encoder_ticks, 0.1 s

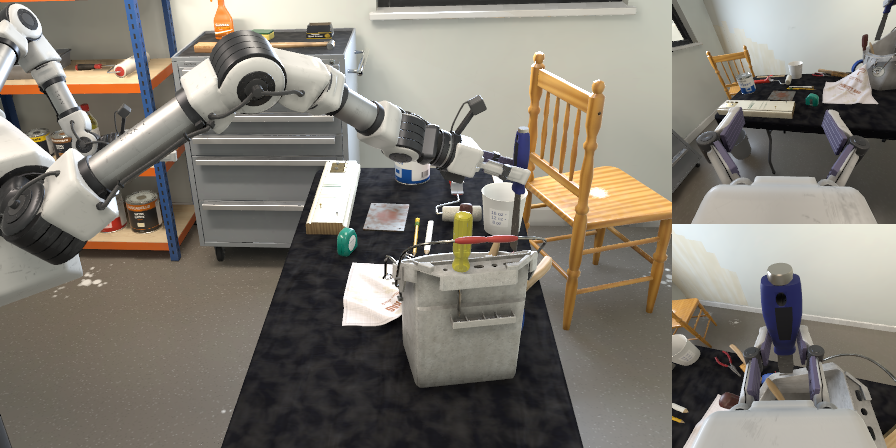R joints 131 24 76 -137 -26 -50, 795 -549 382, 79 -49 -36, -52 -85 1, 33. L joints 131 48 134 118 -64 -33, 532 268 277, 84 -54 -7, -54 -83 -16, 96. Torso joints 654. Camera -147 -1257 890, 53 71 -47, 78 -62 -4
3534,2318,2909,490,1751,1476,33,3541,2595,3571,3386,1322,1669,96,654

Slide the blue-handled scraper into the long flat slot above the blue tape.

3528,2317,2910,477,1747,1492,1,3540,2595,3571,3386,1321,1669,96,654
